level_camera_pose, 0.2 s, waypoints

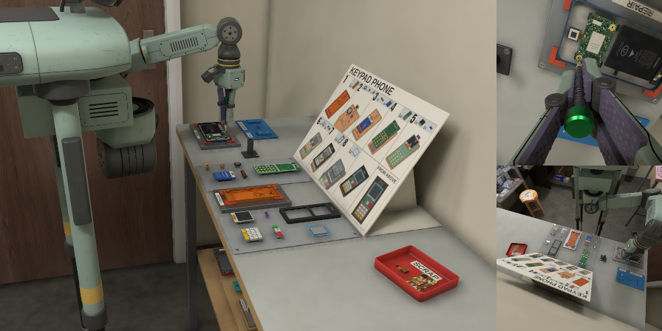R -45 487 1398, 0 100 0, -58 -1 82, 6. Base. Camera 1420, 1 42 91, 100 -3 0
R489622599500600500442499582006 B500500500

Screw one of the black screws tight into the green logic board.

R489621600500600500425499567000
